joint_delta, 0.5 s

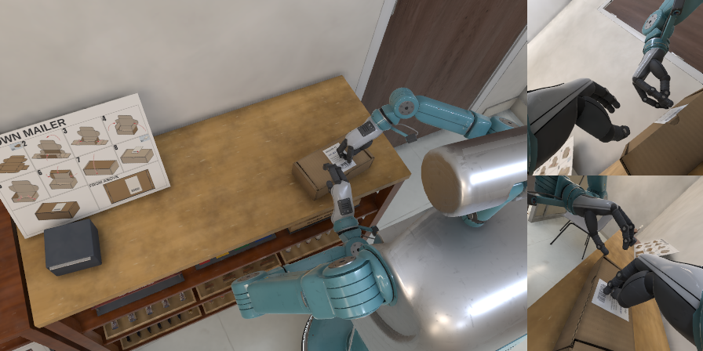R joints 61 34 -59 101 88 -62 -38, 460 -33 886, 1 20 -98, 1 98 20, 0, tips 15 52 117, 24 43 123, 3 49 124. L joints 36 33 -92 127 103 85 -92, 411 59 919, 90 -11 -42, -42 6 -91, 40, tips 15 -19 124, 21 -74 125, 4 -74 125. Torso joints 265. Base. Camera -52 506 1964, 45 -23 -87, -41 -91 3

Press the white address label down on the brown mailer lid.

R484504496500497510489500t499494500i501504501m499500501 L542795486606472372712501t500500500i500500500m500500500
